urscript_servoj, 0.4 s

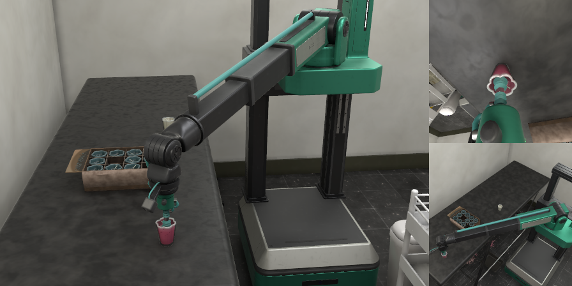R joints 38 81 223 216 0 -81 -31, 769 -553 696, 0 0 -100, -12 -99 0, 40. Torso joints 534. Camera 1776 -527 1314, -92 8 -38, 9 100 -1
servoj([0.6557, 1.4127, 0.223, 0.216, 0.0028, -1.4148, -0.5364])
rq_move(0)
set_torso([0.534])

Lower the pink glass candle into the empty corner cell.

servoj([0.6558, 1.4074, 0.223, 0.216, 0.0029, -1.4088, -0.5365])
